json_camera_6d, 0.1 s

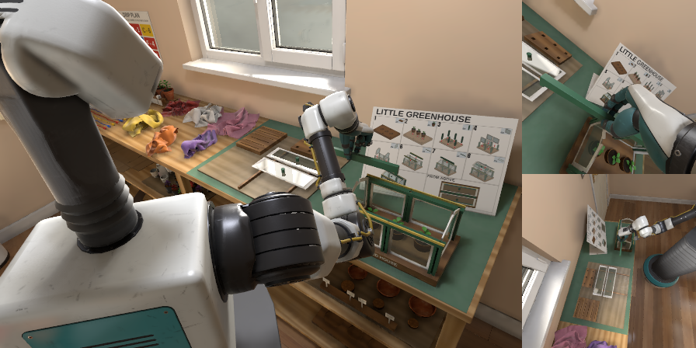R 269 -60 979, 13 80 58, 64 -51 57, 6, tips 15 36 124, 24 57 126, 6 57 126, -10 42 56, -22 42 51. Base. Camera 1555, -13 -81 -58
{"arm": {"position": [0.269, -0.060, 0.979], "rotation": [-0.756, -0.300, 0.582, 0.642, -0.513, 0.569], "gripper": 0.006, "thumb": [0.015, 0.036, 0.124], "index": [0.024, 0.057, 0.126], "middle": [0.006, 0.057, 0.126], "ring": [-0.010, 0.042, 0.056], "little": [-0.022, 0.042, 0.051]}, "base": [0.000, 0.000, 0.000]}

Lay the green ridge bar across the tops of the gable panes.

{"arm": {"position": [0.268, -0.060, 0.980], "rotation": [-0.756, -0.299, 0.582, 0.642, -0.512, 0.570], "gripper": 0.000, "thumb": [0.017, 0.054, 0.118], "index": [0.022, 0.049, 0.123], "middle": [0.005, 0.049, 0.122], "ring": [-0.010, 0.042, 0.057], "little": [-0.022, 0.042, 0.051]}, "base": [-0.031, -0.001, -0.086]}
